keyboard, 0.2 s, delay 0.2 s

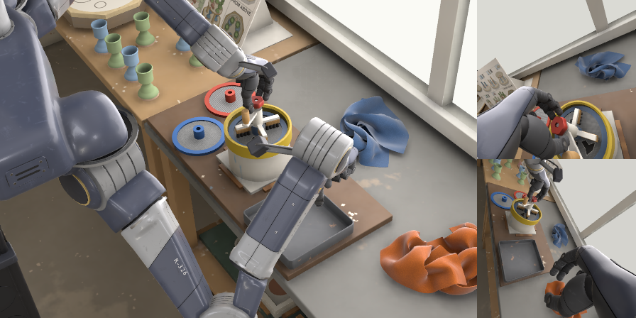R 83 954 899, 0 100 0, 22 0 98, 28, tips 15 25 124, 23 68 125, 6 68 125, -10 40 66, -21 39 60. L -25 1047 1255, 0 100 0, -51 0 -86, 35, tips 15 -22 124, 24 -71 125, 6 -72 125, -10 -40 66, -21 -39 59. Base. Camera 1253, -4 70 72, 100 6 0

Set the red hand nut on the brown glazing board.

R> w1 L> a1 e19 x1
